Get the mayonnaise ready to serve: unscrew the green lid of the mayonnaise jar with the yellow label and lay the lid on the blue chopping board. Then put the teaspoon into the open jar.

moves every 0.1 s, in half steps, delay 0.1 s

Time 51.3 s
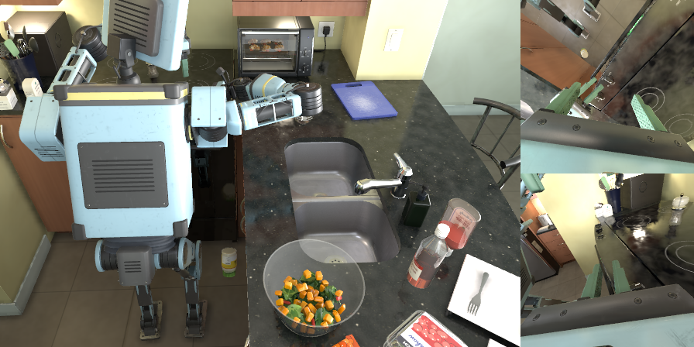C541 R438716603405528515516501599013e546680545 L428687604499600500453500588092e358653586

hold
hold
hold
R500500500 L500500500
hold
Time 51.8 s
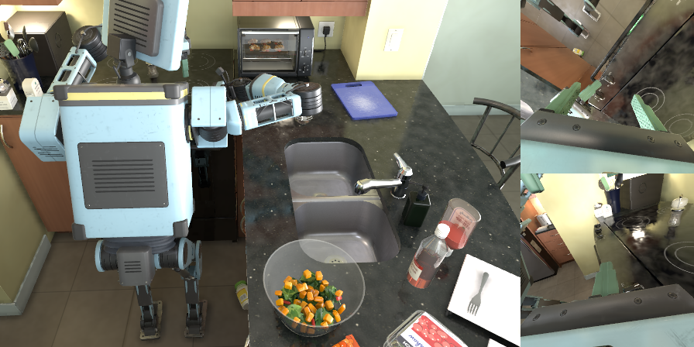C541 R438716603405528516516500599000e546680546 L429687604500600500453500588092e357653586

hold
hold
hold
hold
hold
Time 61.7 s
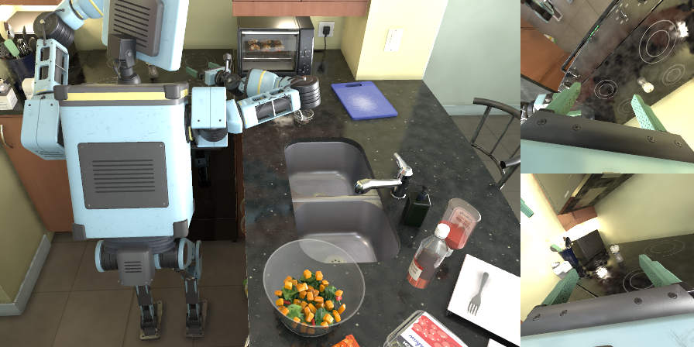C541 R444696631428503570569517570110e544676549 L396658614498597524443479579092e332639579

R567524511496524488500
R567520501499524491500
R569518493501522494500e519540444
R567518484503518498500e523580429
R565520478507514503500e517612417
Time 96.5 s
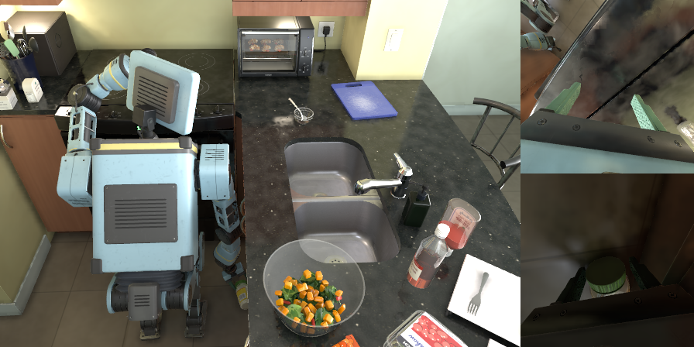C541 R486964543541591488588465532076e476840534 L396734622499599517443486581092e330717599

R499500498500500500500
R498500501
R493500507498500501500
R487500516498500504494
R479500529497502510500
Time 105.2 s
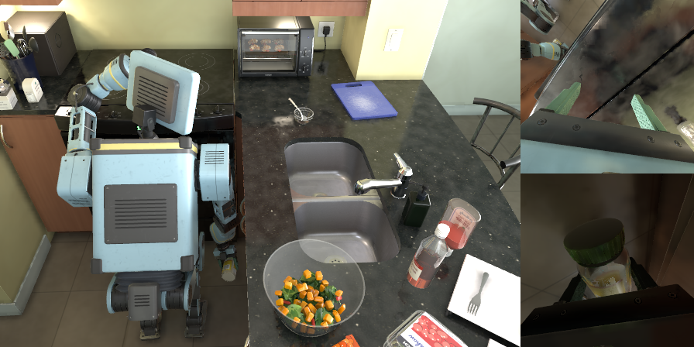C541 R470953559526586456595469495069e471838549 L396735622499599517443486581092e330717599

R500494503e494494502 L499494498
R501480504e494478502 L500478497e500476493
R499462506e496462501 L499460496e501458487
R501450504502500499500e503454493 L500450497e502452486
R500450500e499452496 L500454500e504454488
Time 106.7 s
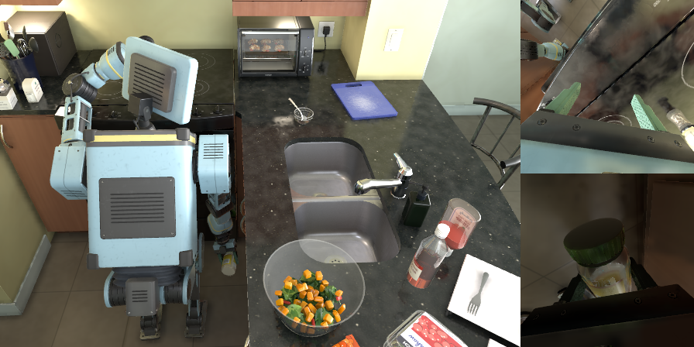C541 R470941559526586456595469495069e463822556 L396722622499599517443486581092e330704596

R490488493502500506500
R491482487502498506500
R490482490502498506500
R494488492
hold
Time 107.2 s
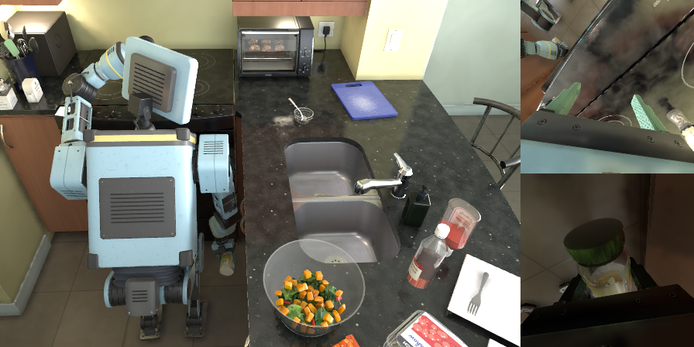C541 R468938557522588458596474495069e473825543 L396722622499599517443486581092e330704596

hold
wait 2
R498492501e497496500 L499492498
R500482503502500499500e499484498 L499482498e504492499
R500472503e500472503 L500472497e506482498
R501464504e497460507 L502466499e504470495
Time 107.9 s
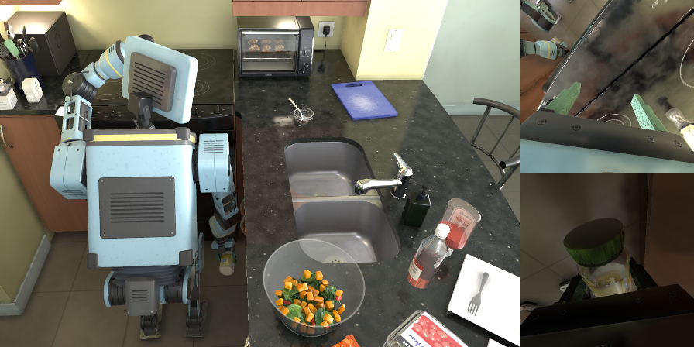C541 R468936558522588458596474495069e474823542 L396720621499599517443486581092e331703596

R501454504e500456503 L499456498e503460490
R498446501e507456493 L499448498e505454489
R500448500e506456491 L500450500503500500500e505456489
R501452502e504458495 L500454500e503458490
R500460500e497458502 L500462500500500500500e501462492
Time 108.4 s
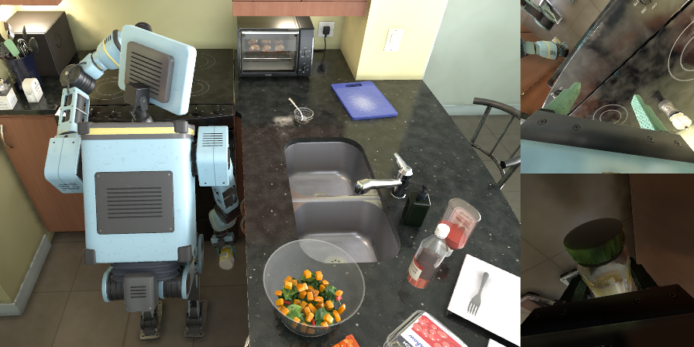C541 R468924558522588459596473495069e475812541 L396708621499598518443485580092e332692593

R500460500e496458501 L500462500e503462493
R498460501e494458502 L500462500e503462493
R498458501e499458498 L500460500e503460493
R500460500e499460498 L500462500e503462493
R501458502e504462495 L500460500e503460493
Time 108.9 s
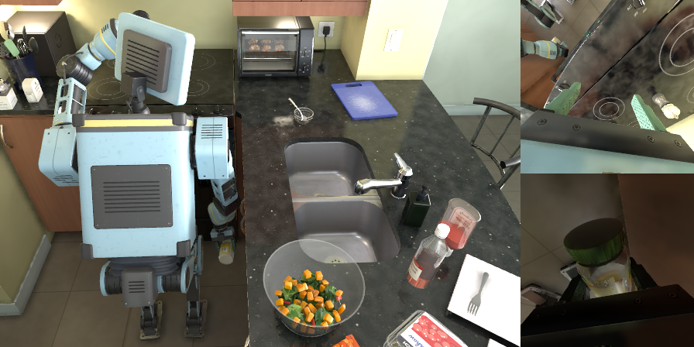C541 R468913558522588459596473495069e474801542 L396697621499598518442485580092e333681591

R500462500e500462500 L500464500e503464493
R498460501e500462497 L500462500e503464493
R498460501e500462497 L498462501e503464493
R501460502e500462497 L498462501e501462494
R501460502e500462497 L500462500e503462493
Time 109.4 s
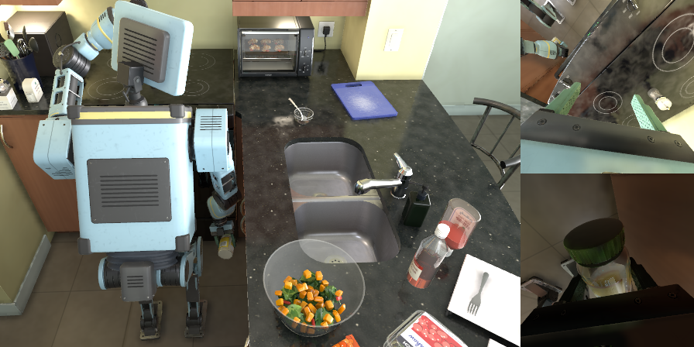C541 R468903559522588459596474495069e474791541 L396687621499598518443485580092e334671589

R498462501e499462498 L500464500e501464494
R499462498e502462499 L500464500e502464496
R500458500e504462495 L500460500e504462495
R501460502e500460497 L500460500e503462493
R500460500e499460498 L500462500e501464494
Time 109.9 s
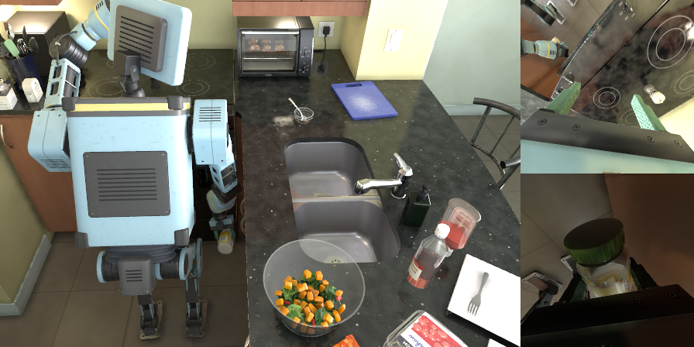C541 R468892559522588459596473495069e474781540 L396676621499598517443485580092e335661587

R499460498e499458498 L498464501e502464496
R500462497e494458502 L498464501e501464494
R500468497e482454513 L500472500e499466496
R500478497e475458520 L501482502e499476498
R499488496e480478517 L500494503e500490500
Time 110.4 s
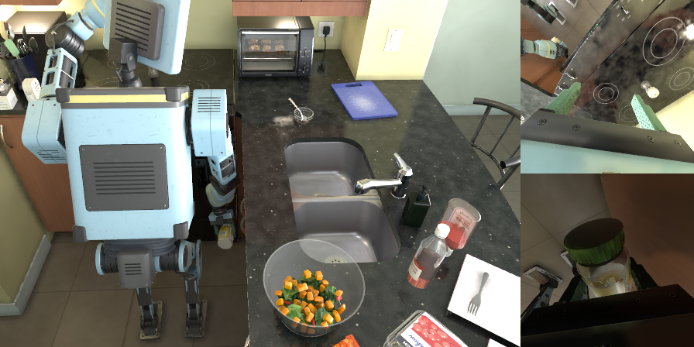C541 R468883558522588459596474495069e472770542 L396667621499598518443485580092e335651586

Re493496505 L500502503497500500500
Re502504499
R500498503e503506500
Re503504500
hold
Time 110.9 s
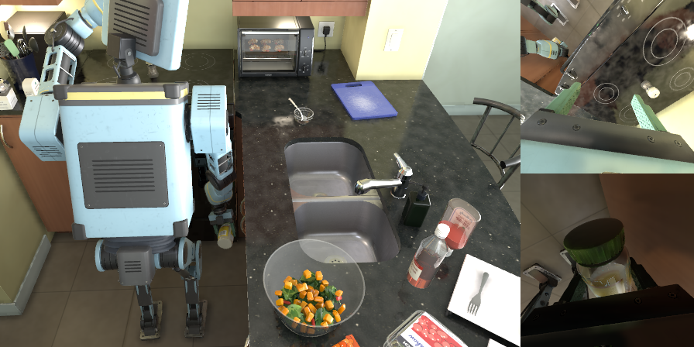C541 R468882557522588458596473495069e469767544 L396667622499599516442486581092e335651586

hold
R493500505501500502500 L499498498
R487504509505500507500
R476510515511498509500
R471514518516496513500
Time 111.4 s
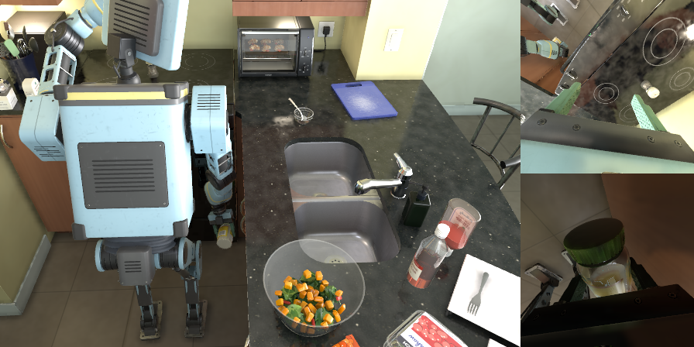C541 R466882558520589460597476495069e469767544 L396666622499599516443486581092e335650586

R459518525522492517500
R455520527526492519500
R449518529529490521500
R451514528531488520500
R449508529532488517500
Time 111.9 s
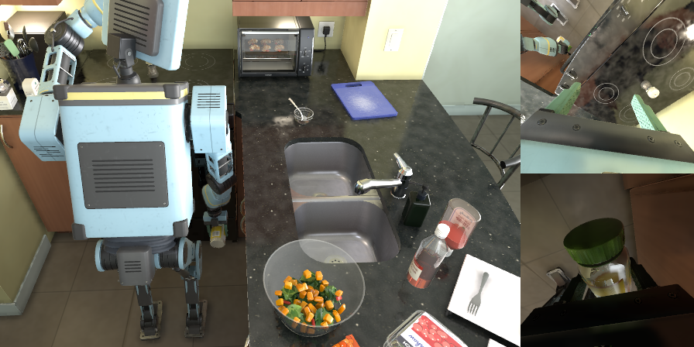C541 R456887564508598481600491498069e469768538 L396666622499599516443486581092e335650586

R450504526532488517500
R450500526530486518500
R453498524530486515500
R451492525531484512500
R451488520529482514500
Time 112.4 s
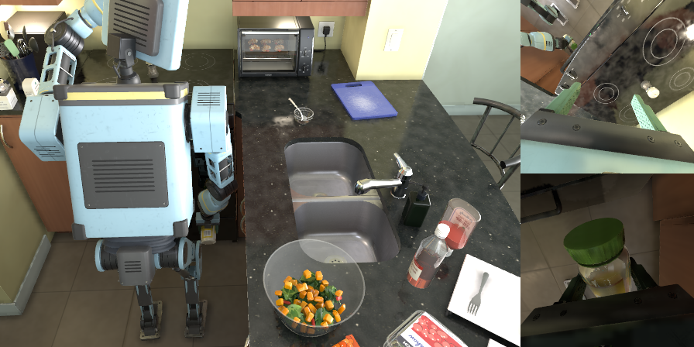C541 R443889571493599510599506509069e470769531 L396666622499599516443486581092e335650586

R451482520529482514500
R451480518528480512500
R451476518529478509500
R451474518527476508500
R454474515525476507500
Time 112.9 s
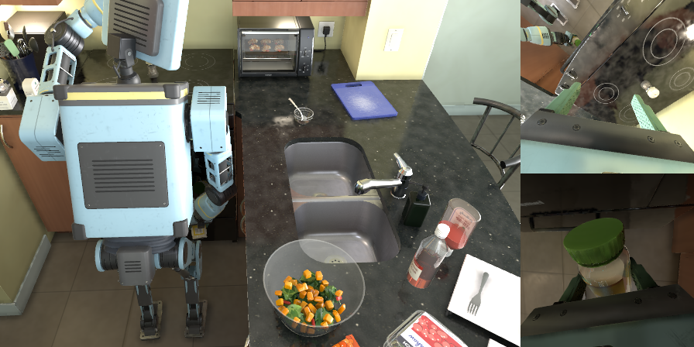C541 R429885577478592533595512530069e469770525 L396666622499599516443486581092e335650586

R453472514525474507500
R456472511525472504500
R456472511525472504500
R458470513524472503500
R455468510524472503500
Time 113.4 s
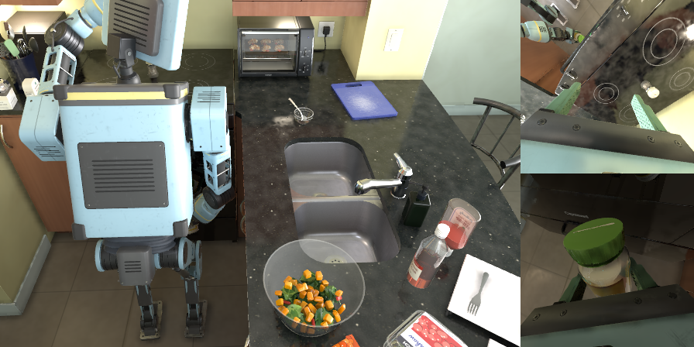C541 R417878580464581547584506554069e468771522 L396666622499599516443486581092e335650586

R454466511522472504500
R453464509522472504500
R448460510521470505500
R442458505519468509500
R437454505517468510500
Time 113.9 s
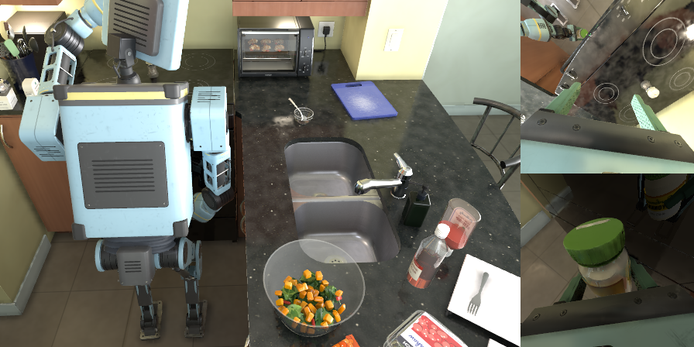C541 R404868583448569551566495575069e467771521 L396666622499599516443486581092e335650586

R431452503514470512500
R422446497510470515500
R415440491507468517500
R415438487504470517500
R416436486502472516500
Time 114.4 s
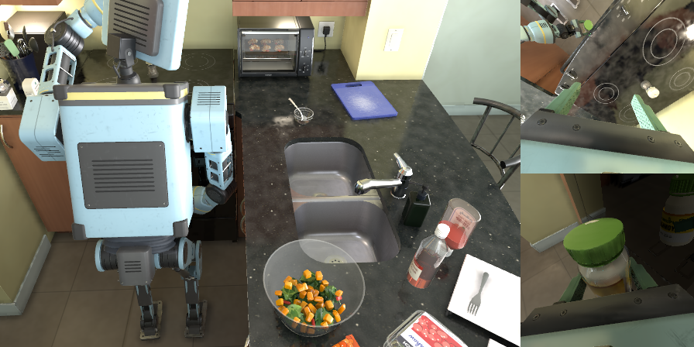C541 R384855583427555540543492590069e470770530 L396666622499599517443486581092e335650586

R417432480499474516500
R423432478499474513500
R437440476498478511500
R452450480499484508500
R467464484499490506500
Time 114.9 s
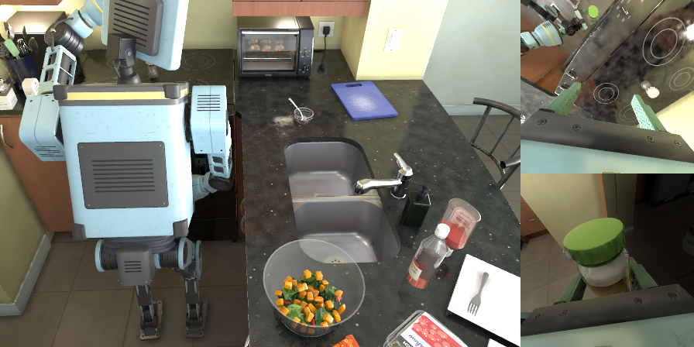C541 R363838578413545520521496598069e469766544 L396666622499599517443486581092e335650586

R480476489500494503500
R492488496
hold
R500498500501500502500
hold
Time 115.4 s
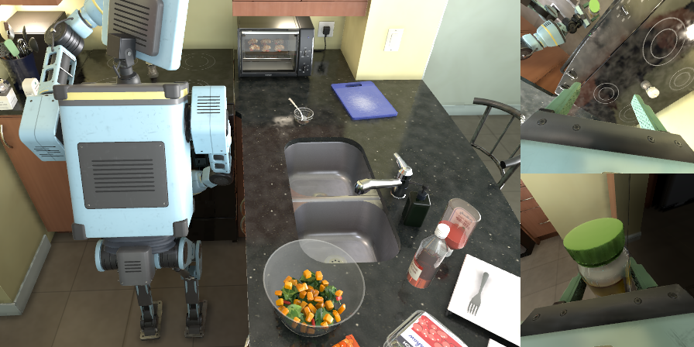C541 R358832575411543516516497599069e469765548 L396666622499599516443486581092e335650586

R500498500
hold
hold
R493496497498500501500
R485492493
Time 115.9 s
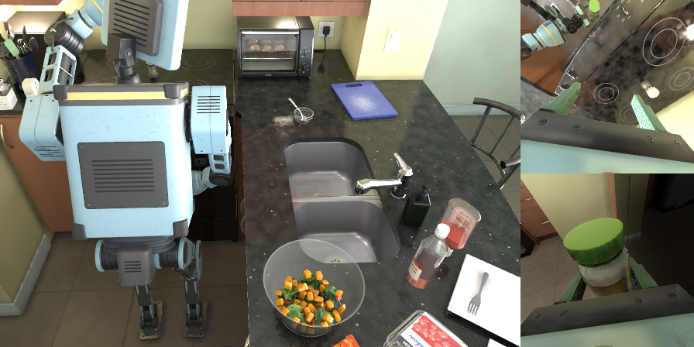C541 R358832575411542516516496599069e469765548 L396666622499599516443486581092e335650586

R474482484496500501500
R467472477493500500500
R459458473496496501500
R456446470500490500500
R459430473505484497500
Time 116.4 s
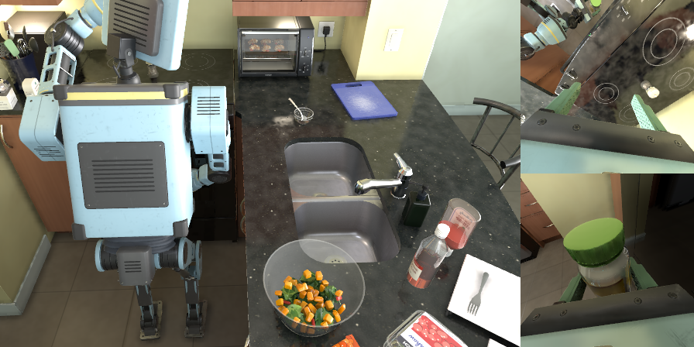C541 R351827571411543513515500599069e466764551 L396666622499599517443486581092e335650586

R465422478509482496500
R477418482512482496500
R489420481512482496500
R499434478509484496500
R505450477505486497500
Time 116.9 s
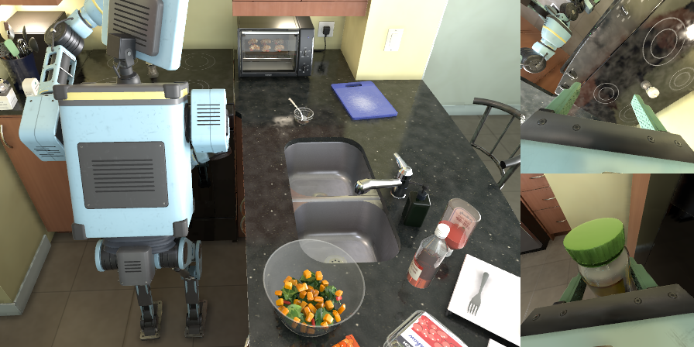C541 R343806564411545503499492600069e463750573 L396666622499599517443486581092e335650586

R508468480502490496500
R505482487500492497500
R501492492
R500496497
hold
